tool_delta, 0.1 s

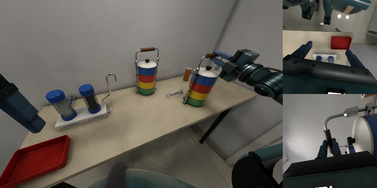R 329 122 438, -34 -16 93, -5 99 15, 17. L -236 136 82, 0 100 0, -98 0 -20, 110. Base. Camera 399, 0 61 79, 100 0 0

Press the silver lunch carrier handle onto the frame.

R500496501498500500483 L500500499 B500500500
